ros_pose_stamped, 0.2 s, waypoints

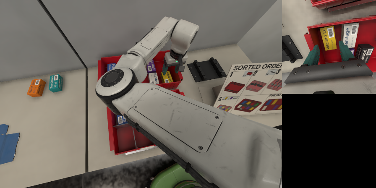R 774 -131 913, 0 0 -100, 22 97 0, 61. Base. Head -24 65. Camera 498 170 1412, 39 -17 -90, -41 -91 0
pose: {position: {x: 0.7741, y: -0.1314, z: 0.9126}, orientation: {x: 0.112, y: 0.994, z: 0.001, w: 0.001}}
gripper: {position: 0.0611}
base: {forward: 0.0000, left: 0.0000, turn_left: 0.000}
head: {pan: -0.421, tilt: 1.130}

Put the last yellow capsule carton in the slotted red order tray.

pose: {position: {x: 0.7747, y: -0.1304, z: 0.9002}, orientation: {x: 0.112, y: 0.994, z: 0.002, w: 0.001}}
